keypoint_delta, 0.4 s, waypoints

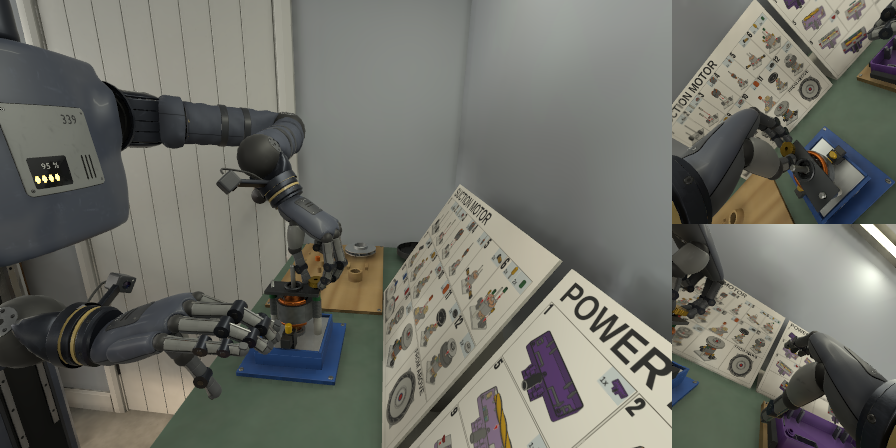R -110 246 313, 77 64 2, 64 -76 -11, 96, tips 15 -12 123, 21 106 124, 4 106 125, -13 107 122, -28 104 102. L -37 239 506, 1 100 1, -91 0 41, 17, tips 16 -31 124, 23 -63 125, 6 -63 125, -10 -43 56, -22 -42 51. Base. Camera 372, 0 28 96, 100 1 0

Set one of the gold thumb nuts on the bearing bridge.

R500500500t500500500i500500500m500500500r500500500l500500500 L499501501515500495487501504t502485496i499508498m501506498r500500500l501500500 B500500500
